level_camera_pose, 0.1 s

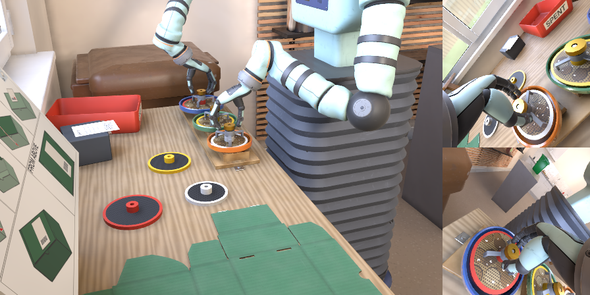R -74 439 1386, -1 100 0, 98 0 18, 37, tips 13 14 104, 20 63 105, 4 63 105. L 10 440 1092, -1 100 0, 98 1 22, 41, tips 14 -11 104, 20 -64 105, 5 -65 105. Base. Camera 529, -1 42 91, 100 2 0
R482610596499600500598500518037t500500500i500500500m500500500 L503610523499600500598501522041t500500500i500500500m500500500 B500500500

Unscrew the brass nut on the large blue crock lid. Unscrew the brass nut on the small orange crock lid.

R482610596500600500597500476038t500501500i500501500m501502500 L503610523500600501598500480038t498497500i500501500m500502500
